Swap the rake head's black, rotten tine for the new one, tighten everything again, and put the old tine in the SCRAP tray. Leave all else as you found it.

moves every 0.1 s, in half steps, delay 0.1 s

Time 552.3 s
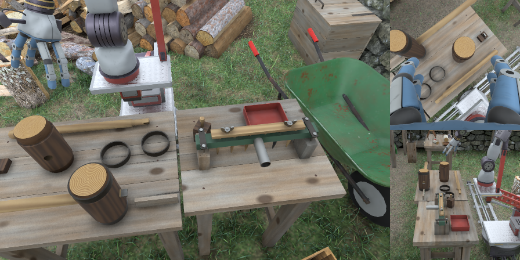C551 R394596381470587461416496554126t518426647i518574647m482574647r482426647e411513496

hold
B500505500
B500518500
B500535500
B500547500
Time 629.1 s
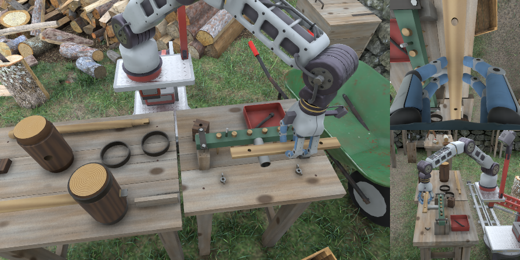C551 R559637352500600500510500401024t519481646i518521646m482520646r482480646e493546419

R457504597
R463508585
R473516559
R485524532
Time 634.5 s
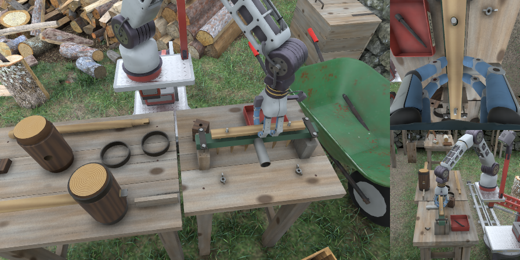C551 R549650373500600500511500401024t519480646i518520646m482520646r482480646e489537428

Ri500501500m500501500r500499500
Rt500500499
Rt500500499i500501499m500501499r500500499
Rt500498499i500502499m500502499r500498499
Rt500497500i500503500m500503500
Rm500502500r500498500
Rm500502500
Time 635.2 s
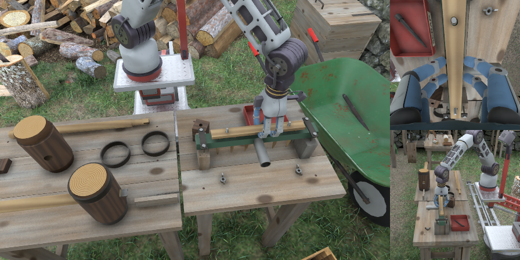C551 R549650373500600500511500401034t519475646i518525646m482525646r482476646e489537428

Rr500498500
Rt500499500r500498500
Rt500499501r500499501
Rr500499501
Rm500501501
R500498500
R500486500
R500468500500502500500
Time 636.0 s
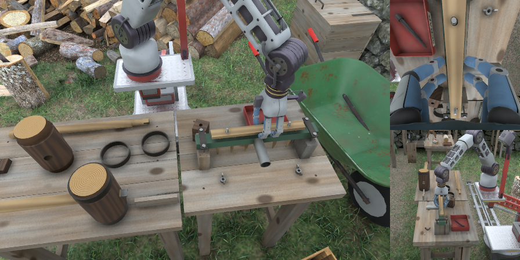C551 R549649373500600500511500401035t519474647i518525646m482526647r482474647e489537428

R505444497500506500500
R509434493500514500500
R527446482500540500500
R545470470500566500500
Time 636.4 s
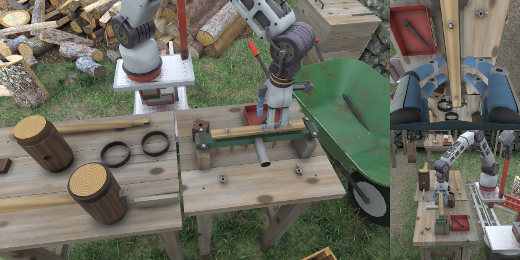C551 R552637372500600500498500400035t519474647i518525646m482526647r482474647e487535429

R556492462500580500500
R556498462500584500500
R557502460500584500500
R556504462500584500500
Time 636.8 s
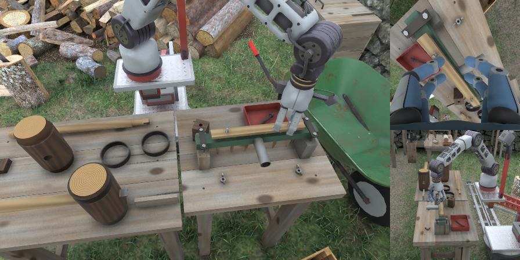C551 R563636364499600500444500417035t519474647i518525646m482526647r482474647e495544423

R556506462498584500500
R556508462498584500500
R556524462498582498500
R553546468498578498500
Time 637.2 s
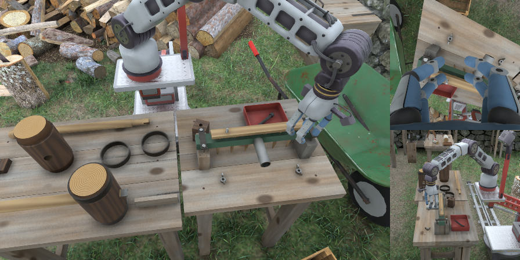C551 R575638356500600500407500463035t519474647i518525646m482526647r482474647e504558417

R537576479500556500500
R521598493500532500500
R508610501
R503606507
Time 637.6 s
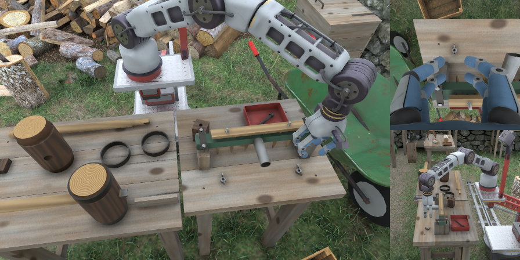C551 R580657354500600500401500490035t519474647i518525646m482526647r482474647e510571413

R499592506
R499568506
R499538504
R500512500
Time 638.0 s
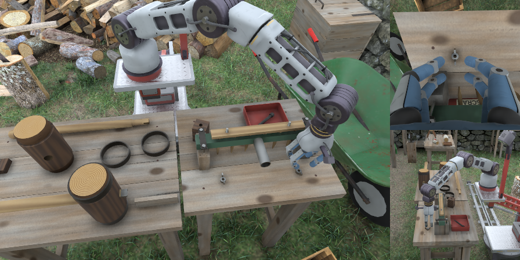C551 R580671355500600500401500490035t519474647i518525646m482526647r482474647e511575412

hold
hold
R499522492t500502500i500499501m500497500r500502500
R500542486t500506500i500496501m500494500r500505500
R500548484r500505500
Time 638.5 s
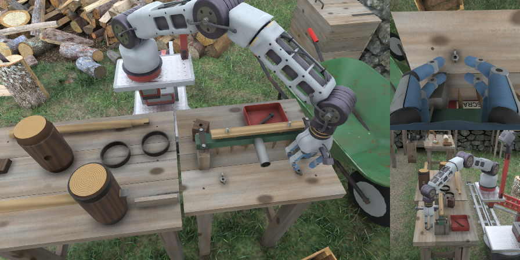C551 R580674354500600500401500489034t519475647i518525647m482525647r482474647e512579410

R502532488t500506500i500495500m500494500r500505500
R501520492t500506500i500494500m500494500r500505500
Rt500506500i500494500m500494500r500505500
Rt500506500i500494500m500494500r500505500
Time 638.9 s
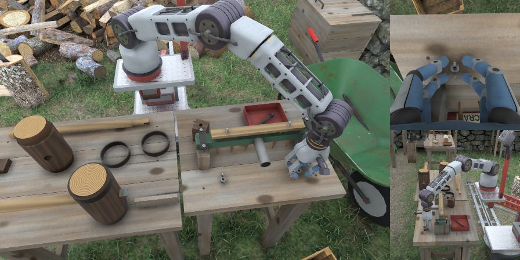C551 R580680352500600500401500489020t519483647i518519647m482518647r482480647e513583409

Rt500506500i500494500m500494500r500505500
Rt500506500i500494500m500494500r500505500
Rt500506500i500494500m500494500r500505500
Rt500506500i500494500m500494500r500505500
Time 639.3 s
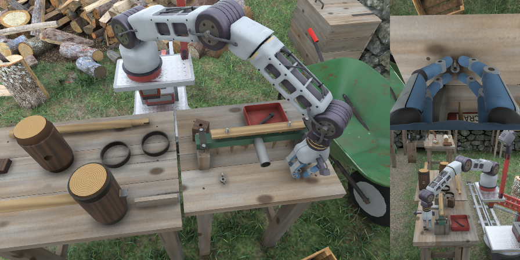C551 R580680352500600500401500489006t519490647i518512647m482511647r482486647e513582409

Ri500494500m500493500r500506500
Rt500501499i500499499m500495499r500506499
Rt500502499i500496499m500497499r500501500
Rt500509496i500488494m500489494r500510495
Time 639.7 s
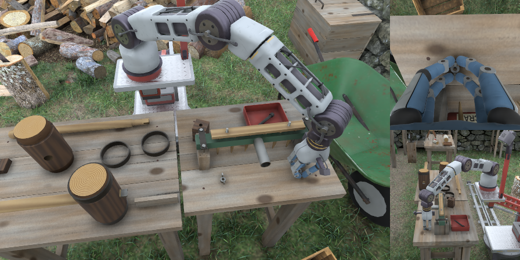C551 R580680352500600500401500489002t519493647i518510648m482507648r482490647e513582409

Rt500515493i500479490m500480490r500518491
R500498500t500519490i500473485m500475485r500525486
R500484500
R500466500m500476486
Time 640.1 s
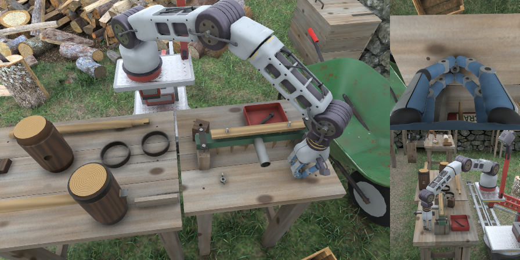C551 R580680352500600500401500489000t519495647i518509647m482505647r482491646e513582409

R500442500
R500422500
R500402500
R500394500
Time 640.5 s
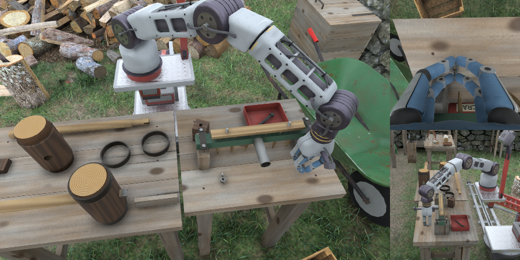C551 R580667352500600500401500489000t519495647i518509647m482505646r482491646e511575411

R500390502
R498390502500496500500
R492396511500476500500
R485406522500450502500
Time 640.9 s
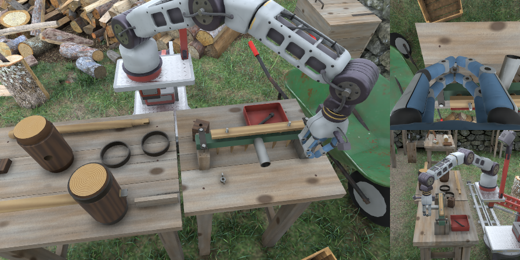C551 R580645352500600500401500487000t519495647i518509647m482505646r482491646e508567414

R479430533500426502500
R476458539502410500500
R474480541502402500500
R474492541502400500500
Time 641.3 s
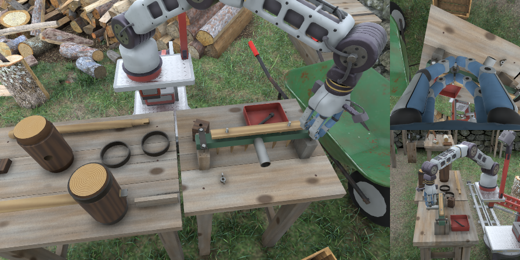C551 R576632359500600500422500438000t519495647i518509647m482505646r482491646e502554420

R471498542500398500500
R471502542500398500500
R473502543500400500500
R476504539502404502500
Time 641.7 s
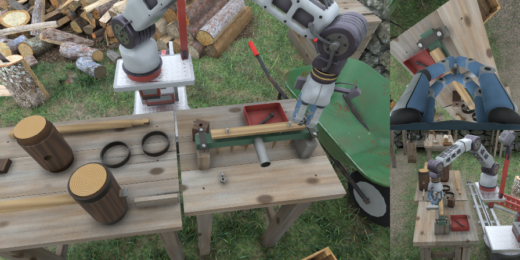C551 R570632367500600500482500402000t519495647i518509647m482505646r482491646e497544426

R479502533502418502500
R482502526500438500500
R490502515500466500500
hold
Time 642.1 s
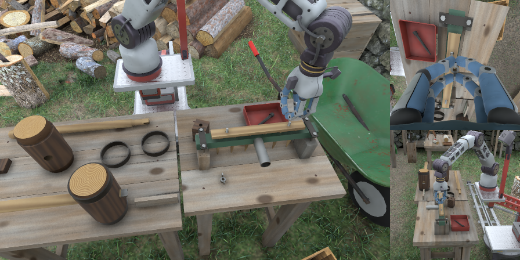C551 R566632374500600500533500406000t519495647i518509647m482505646r482491646e494540430

R500502500502498500500
hold
hold
R514520504
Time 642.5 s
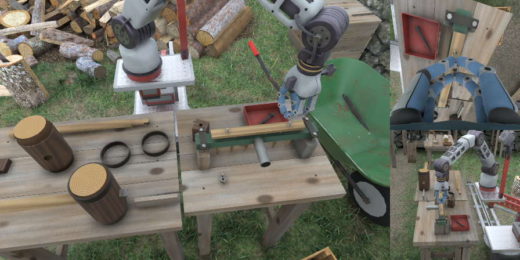C551 R566632374500600500536500407000t519495647i518509647m482505646r482491646e494540429

R523538508
R521548507
R511538506
R504530503
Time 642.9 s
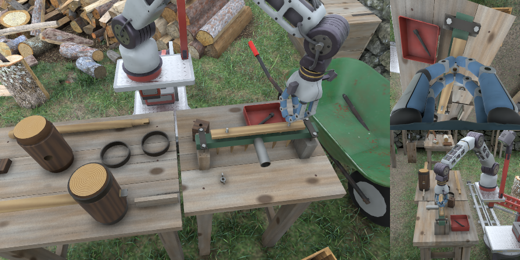C551 R569639375500600500536500407000t519495647i518509647m482505646r482491646e498543428

R502520500
hold
R500504500
hold
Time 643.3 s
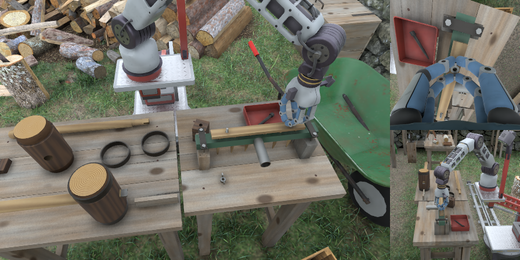C551 R569643375500600500535500406000t519495647i518509647m482505646r482491646e499544428

hold
R500506500t499525484i500464476m500466477r500534478
R500512500500506500500t499530479i500458468m500460469r500540470
R500510500500532500500t500531479i500457468
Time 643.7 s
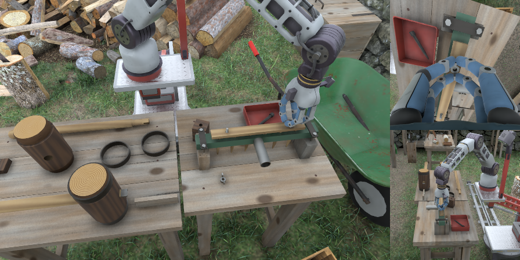C551 R569644376500600501534501406000t518495646i518508646m482505646r482492646e499545428

R500504498498562500500m500460468r500540470
R500504498500578500500
R500504500500582500500
R500504500500584502500
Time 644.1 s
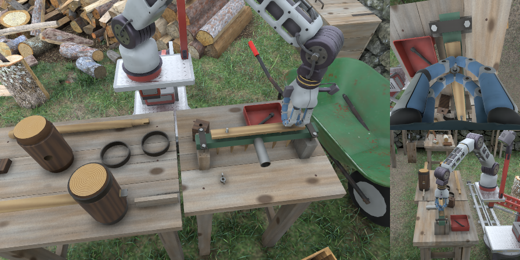C551 R569644375501600500487500401000t519495646i518508646m482505646r482492646e499544428

R500504500500580502500
R500504500500552500500
hold
hold
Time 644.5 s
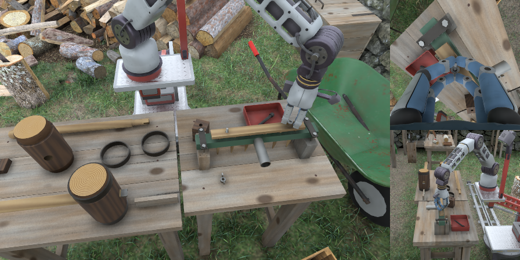C551 R569644375501600500451500413000t519495646i518508646m482505646r482492646e499544428

hold
Rt500497498i500494495m500497497r500503496
Rt500489497i500511501m500507499r500493499
Ri500518505m500508499r500492499
Rt500490496i500518505m500508499r500492499
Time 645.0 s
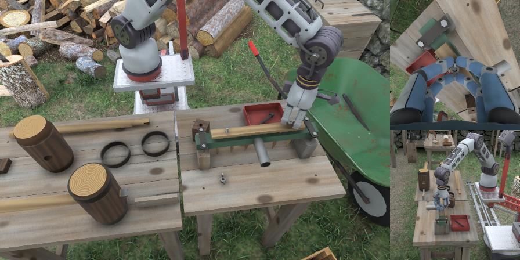C551 R569645375500600500451500413012t519487643i518515647m482509645r482488644e499544428

R500500500t500485502i500518504m500511501r500490500
Ri500519502m500513502r500487502
Rt500491504i500519501m500514502
Ri500519500
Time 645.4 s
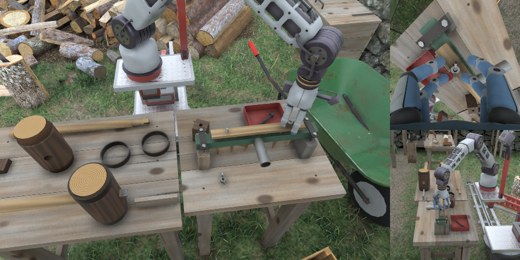C551 R569645375500600500451500413049t519473645i518538652m482523646r482475646e499544428

Ri500519498m500505500
Ri500519498
Ri500519497
Ri500514497
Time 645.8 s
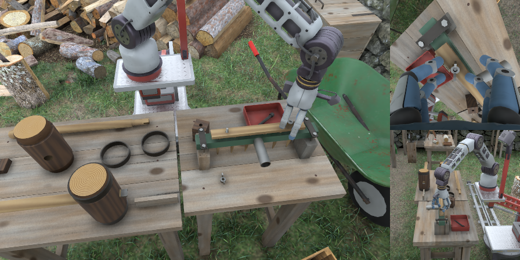C551 R569645375500600500451500413072t519472646i518560650m482527647r482473646e499544428

R500496502i500512497
R499476510500490500500i500509497
R496458524500476500500
R490464553500444500500
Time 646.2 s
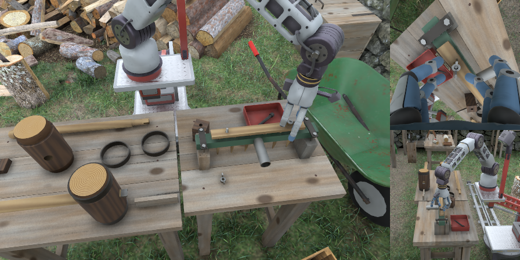C551 R569640378500600500458500409084t519472646i518572647m482528647r482473646e497542430

R484486579502418502500i500502500
R485496585500414502500
R488498569500428500500
R492498539502456500500
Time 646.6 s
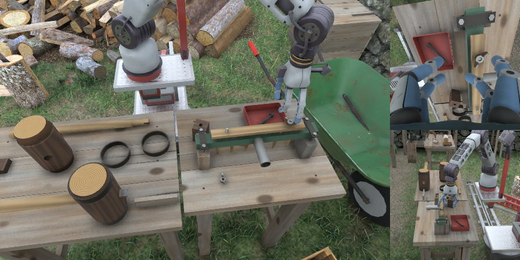C551 R566638393500600499511499401086t519472646i518574647m482528647r482473646e493534439

R498500514502484500500
hold
R500500500
hold
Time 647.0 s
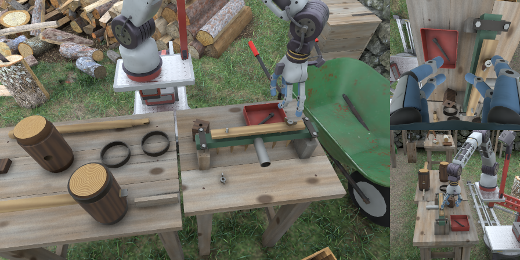C551 R566638395500600500519500402086t519472646i518574647m482528647r482473646e493534440

hold
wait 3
R497528506
R497550508
R498542488
